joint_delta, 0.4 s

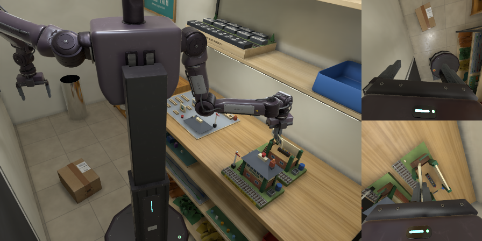R joints -3 13 121 89 -45 -94 -66, -89 -654 169, -6 -15 -99, -17 -97 15, 4. L joints -49 121 12 95 -48 17 118, 436 461 243, 0 0 -100, 0 -100 0, 110. Torso joints 929. Base. Camera -838 134 941, 76 -28 -59, -31 -95 5

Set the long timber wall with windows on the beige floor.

R454576566388434465354496 L499501501499500500500500 B500500500
